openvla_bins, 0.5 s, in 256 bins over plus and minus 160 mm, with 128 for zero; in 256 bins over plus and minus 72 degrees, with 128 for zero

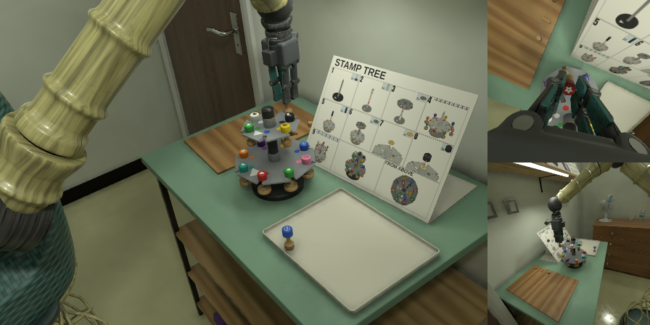R 109 -180 1270, 16 83 54, 66 32 -68, 20. Base. Camera 779, -15 -83 -54

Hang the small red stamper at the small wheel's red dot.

112 140 132 127 126 126 0 128 128 128
